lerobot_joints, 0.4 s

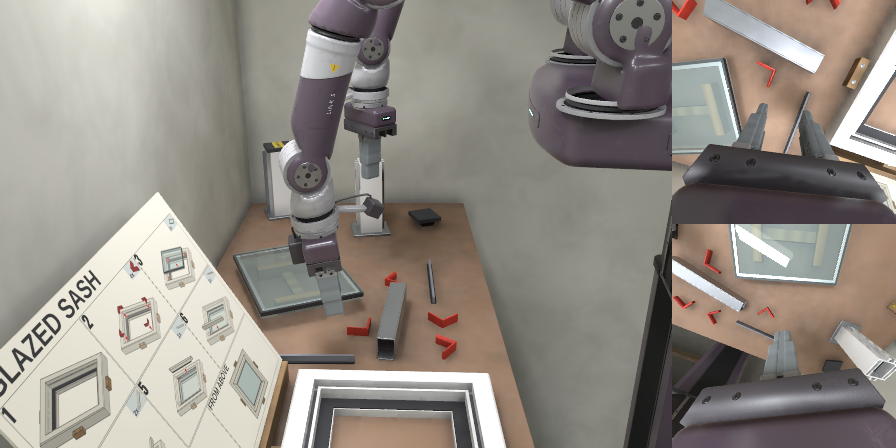R joints -23 47 5 107 -1 21 156, 423 -39 217, 0 -1 -100, 75 -67 1, 0. L joints 10 55 31 78 17 24 -8, 430 225 97, -11 -14 -98, -32 94 -10, 46. Torso joints 929. Base. Camera 193 1061 579, 24 -89 -38, -97 -25 -3
{"right_j1.pos": -22.7, "right_j2.pos": 46.7, "right_j3.pos": 5.5, "right_j4.pos": 107.0, "right_j5.pos": -1.2, "right_j6.pos": 21.0, "right_j7.pos": 155.5, "right_grip.pos": 0, "left_j1.pos": 9.6, "left_j2.pos": 55.1, "left_j3.pos": 31.3, "left_j4.pos": 77.8, "left_j5.pos": 17.0, "left_j6.pos": 24.4, "left_j7.pos": -7.5, "left_grip.pos": 48, "t1.pos": 929.3, "forward.pos": 0.0, "left.pos": 0.0, "turn_left.pos": 0.0}

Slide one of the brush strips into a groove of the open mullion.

{"right_j1.pos": -22.7, "right_j2.pos": 46.7, "right_j3.pos": 5.5, "right_j4.pos": 107.0, "right_j5.pos": -1.2, "right_j6.pos": 21.0, "right_j7.pos": 155.6, "right_grip.pos": 1, "left_j1.pos": 10.7, "left_j2.pos": 58.8, "left_j3.pos": 31.2, "left_j4.pos": 75.6, "left_j5.pos": 1.8, "left_j6.pos": 14.7, "left_j7.pos": -0.3, "left_grip.pos": 48, "t1.pos": 929.3, "forward.pos": 0.1, "left.pos": 0.0, "turn_left.pos": 0.0}
